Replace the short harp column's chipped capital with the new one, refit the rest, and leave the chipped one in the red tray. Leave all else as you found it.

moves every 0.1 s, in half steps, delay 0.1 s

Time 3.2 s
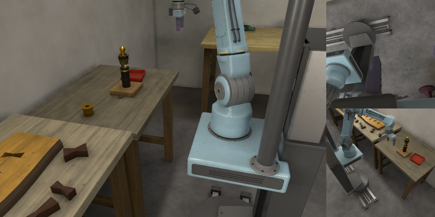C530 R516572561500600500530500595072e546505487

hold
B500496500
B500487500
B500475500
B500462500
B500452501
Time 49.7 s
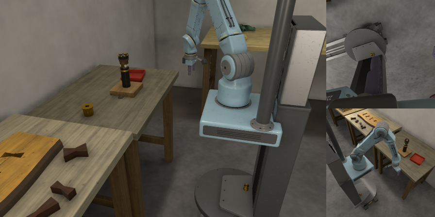C530 R534645596500600500548500588072e551520566

R481504480499588498500
R481504480500586500500
R485502483500576500500
R491502491500544500500
R496502497500514500500
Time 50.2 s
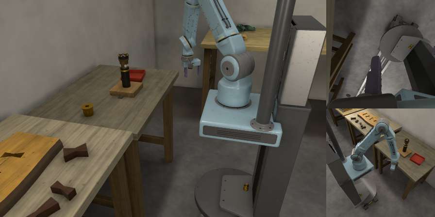C530 R530646591500600500597500525072e540520560

hold
hold
R502498499499540498500
R503494496499582498500
R502494495500596500500
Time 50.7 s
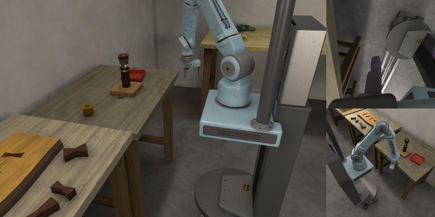C530 R529646590500600500600500507072e538520559

R504494494500598500500
R503496496499598498500
R502496495499596498500
R503494496502596499500
R504494496502596499500
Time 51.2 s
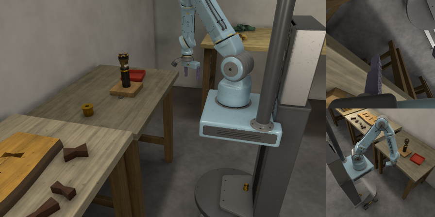C530 R530644589500600500565500424072e530521552

R502494495500598500500
R503494496500596500500
R503496496500596500500
R502496495500590500500
R503496496499554498500
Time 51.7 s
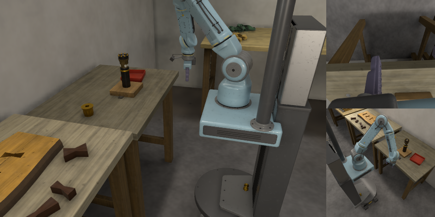C530 R531643588500600500477500403072e520523544

R502498499
hold
hold
R504516498500500500494
R510536497499500498500e500516531
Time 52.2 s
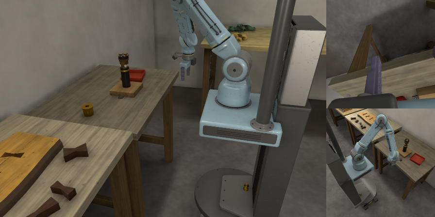C530 R531642587500600500455500411072e517525542

R518558495498500496500
R523576493497498495500
R529590490497498495500
R532594488497500495500
R537592484496500493500e497572578
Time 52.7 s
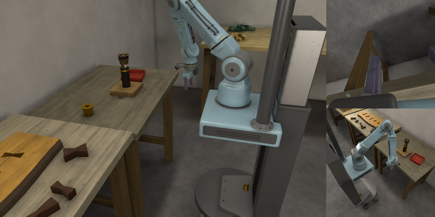C530 R536660586504600498455500411066e515535557

R535588480496500493500e472586556
R537590477497500495500e455604540
R539592476497500495500e446618527
R543588474497500495500
R546586470497500495500
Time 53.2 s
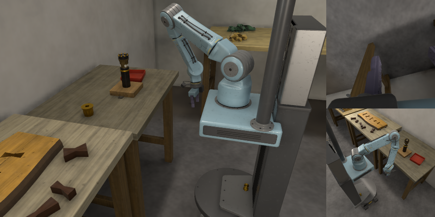C530 R546685580510599495455500411066e507561572

R548582467496500493500
R549580464496498493500
R553578458497498495500
R555574454497500495500
R556568452496500493500
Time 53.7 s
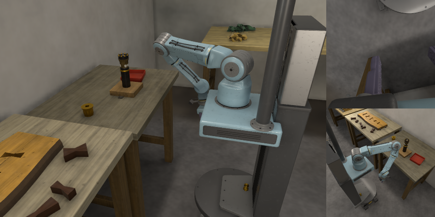C530 R560708570517598492456500410066e498596573

R558566446496500493500
R559560443497500495500e510610484
R563556439496500493500e515606481
R565550438496500493500e519604475
R565546434496500493500e524604468
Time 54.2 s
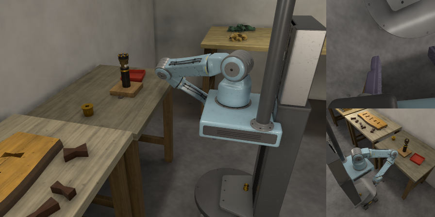C530 R576726556523597489456500410066e500628569

R566540431497500495500e526598467
R568534430497500495500e528594463
R557524440497500495500e530574471
R546518450497500495500e541542511
R543516452497500495500e569518561
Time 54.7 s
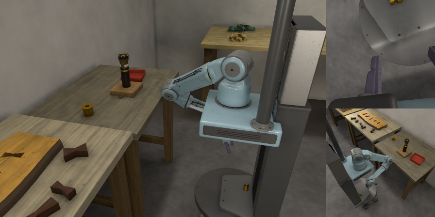C530 R594736538529595486456500410066e507653560

R537514457e590504589
R532510461498500496500e600500588
R531506464e613498582
R531506464496500497500e623498575
R527506469e616500558
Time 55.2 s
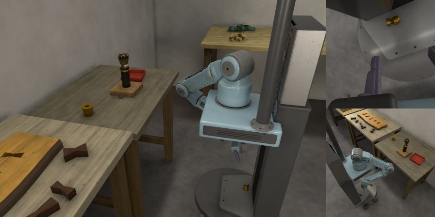C530 R604740526532593485456501410066e531656580

R518504478499498498500e590500535
R510500488e549498518
hold
hold
hold
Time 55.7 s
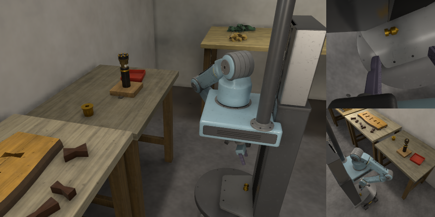C530 R609740521534593484457500410066e551656589

R500502500
R500508500e498510501
R500520500e498522501
R500532500e500532500
R500542500e500538500
R500550500e499544498
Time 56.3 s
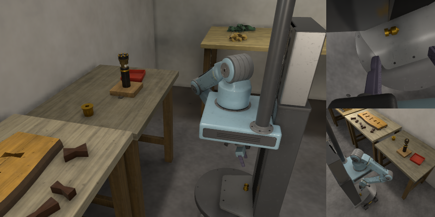C530 R609745521534593484457500410066e550660589

R500550500e499546498
R500542500e500542500
R500538500e498538501
R500540500e500538500
R500540500e500538500
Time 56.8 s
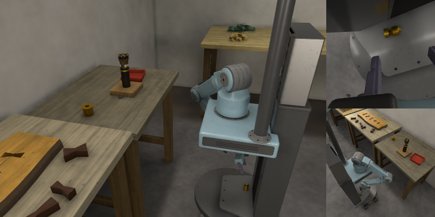C530 R609757521534593484456500410066e550672588

R500536500e499536503
R500536500e498538501
R500540500e498540501
R500540500e500540500
R500540500e501538502
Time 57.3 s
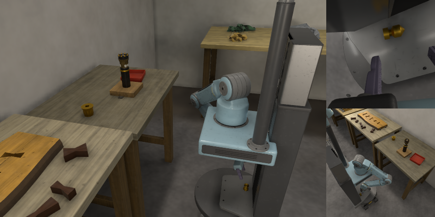C530 R609768521534593484457500410066e550683588

R500538500e501538502
R500536500e498538501
R500538500e498540501
R500540500e500540500
R500536500e501536502
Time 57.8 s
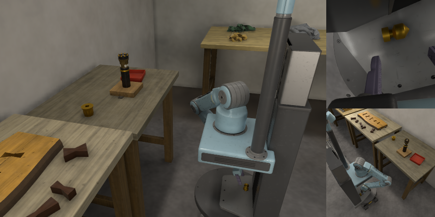C530 R609779521534593484457500410066e550694588

R500526500e500532504
R500514500e500520504
hold
hold
hold
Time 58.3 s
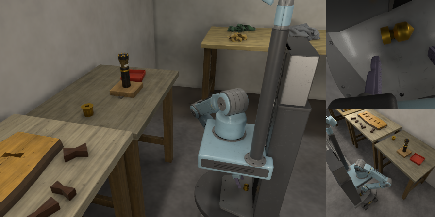C530 R609785521534593484456500410066e551701589

hold
hold
R507506496501500506500e558498518
R516512492504498512500e619496527
R523514488506498513500e644500519
R525518487508496512500e637504505
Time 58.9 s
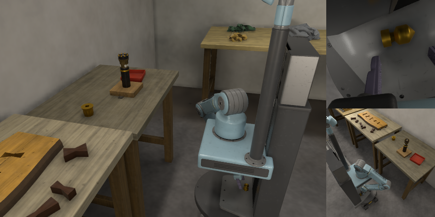C530 R611786520530594485457499410066e563700592

R520526490e617502497
R512528492e590498493
R504522491e570498492
R500514491e552500492
hold
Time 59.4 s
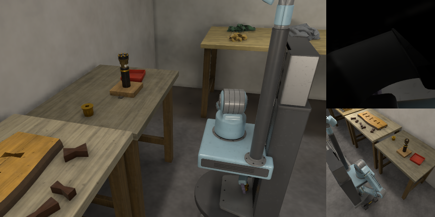C530 R615792517525596489459500409066e592701591

R499502498
R499500498
hold
R500500500498500501488
hold
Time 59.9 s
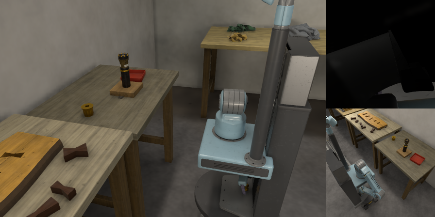C530 R615793516525596489459500409066e595701591

hold
hold
R500500500500500500460
R500500500500500500460
R500500500500500500490
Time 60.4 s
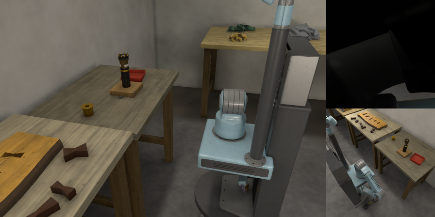C530 R615793516525596488459499409051e595701591

R500500500500500500490
R500500500500500500490
hold
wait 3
R500496500
R500488500e504488498
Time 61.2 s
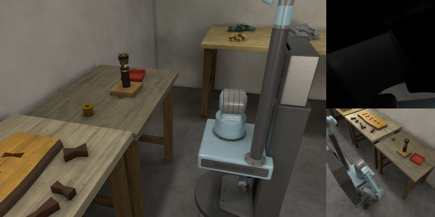C530 R615793516525596488459499409051e595701591

R500478500e505476497
R500468500e502466499
R500456500e498460501
R500446500e497454504
R500452500e499456503
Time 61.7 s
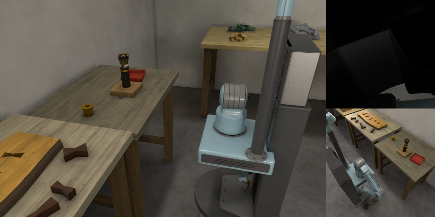C530 R615784516525596488459499409051e596693591

R500460500e500460500
R500460500e500460500
R500460500e500460500
R500460500e502460499
R500462500e500462500
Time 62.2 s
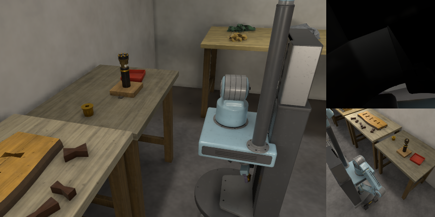C530 R615771516525596488459500409051e596679591

R500462500e499464498
R500460500e500462500
R500464500e500464500
R500468500e499466498
R500464500e499462498
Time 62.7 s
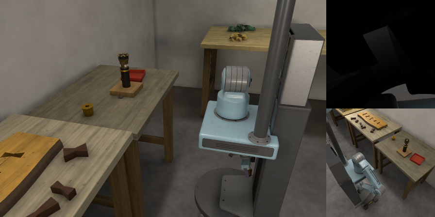C530 R615762516525596488459500409051e596671591

R500460500e502460499
R500460500e500460500
R500460500e500462500
R500464500e500462500
R500474500e502468495
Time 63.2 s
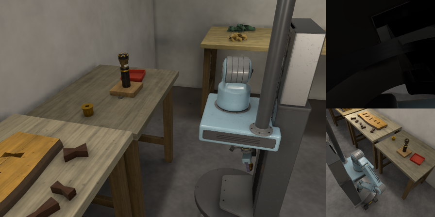C530 R615751516525596488459500409051e596661591

R500484500e502480495
Re501494497
hold
hold
R488496513
R475494526e455486518
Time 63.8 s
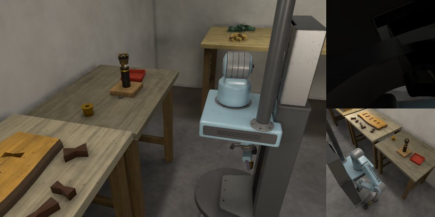C530 R615748516525596488459500409051e596656591

R466492535e403488522
R462492539e370488518
R457490544e364482510
R450486552e360468506
R439482562e354454500
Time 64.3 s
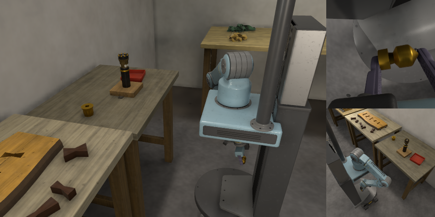C530 R606747526525596488459500409051e570652595

R431476568500494500500e355442492
R429472572499486503500e361434483
R428468570497480504500e368432470
R428464570497474504500e372430459
R429458567498472505500e384430453
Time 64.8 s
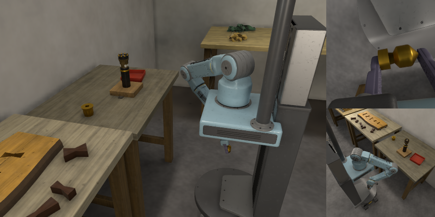C530 R587740544524597490467498406051e531636592

R430452566498470505500e396426449
R430448562498470505500e418420456
R431444559498472505500e443410471
R432436557498472505500e464400482
R438430549497472504500e479392490
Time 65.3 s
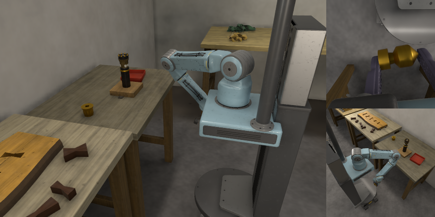C530 R567726562521598494494495400051e506614580

R442426545497472504500e487392488
R442418540498470505500e495386485
R446414534498470505500e503380483
R449410528498472505500e512380480
R455408523498472505500e523378479
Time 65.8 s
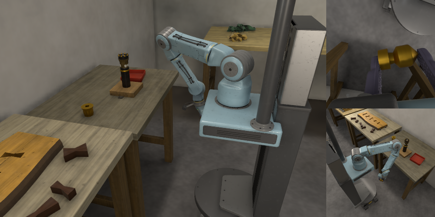C530 R551704574518598498523494403051e503582577

R459404516497472504500e536376478
R464402509497472504500e549376477
R467398505498472505500e567374477
R469398500498472505500e588378478
R469400496498472505500e612384486
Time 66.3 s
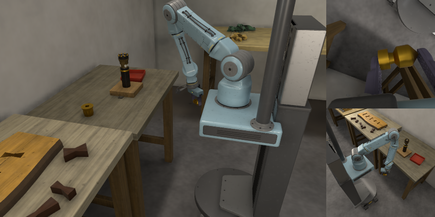C530 R540678578514599500548493412051e514548570

R462404490498472505500e621400491
R453412483497472504500e609422485
R442422473497472504500
R430432468498472505500
R418444463496470506500
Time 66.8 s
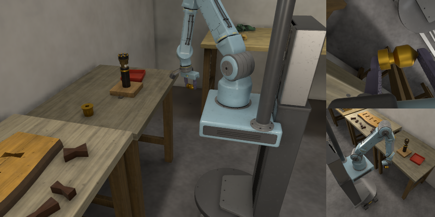C530 R528652574510599502570494429051e542523565

R410456456496470504500
R408470455497472504500
R406482451498472505500
R403490450496472506500
R404496452496472506500
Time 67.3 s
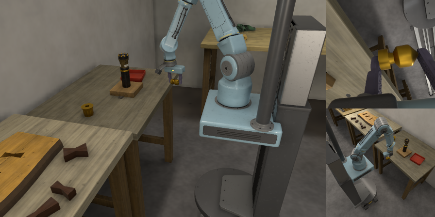C530 R504641562505600502587496451051e541519559

R404500452498470505500
R403504450498470505500
R404508452497478504500
R405510454499488503500
R405516454
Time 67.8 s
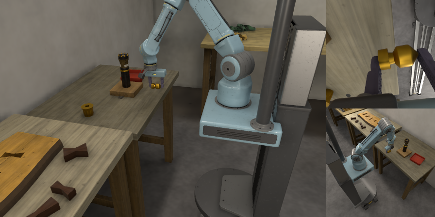C530 R477642549501600500597499475051e527527558

R408524455
R417536459
R432548467
R456552480
R479554490e462538490
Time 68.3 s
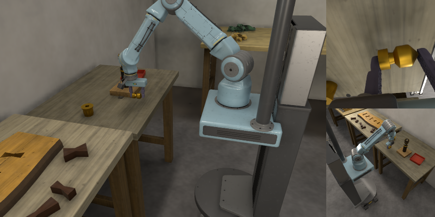C530 R454650537500600500597500477051e508540554

R496540497e477524494
R500526500e488516499
R501512502e494510501
R501502502e498502501
hold
